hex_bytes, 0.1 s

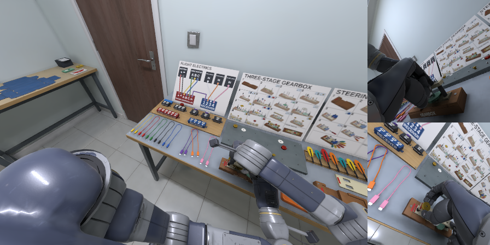R 212 491 272, 0 100 0, 45 0 90, 18, tips 15 29 125, 24 63 125, 6 62 125, -10 43 56, -22 41 51. L 306 503 216, 10 54 84, -5 84 -53, 0, tips 21 -44 80, 17 -48 124, 6 -43 74, -10 -40 66, -22 -38 60. Base. Camera 573, 0 70 71, 100 0 0

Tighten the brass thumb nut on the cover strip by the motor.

8037FB80280880364ECC77F97DA8027FF815800800818800800800800800800800800800800800800800FFF800800800800800800800800800800800800800800800800800800
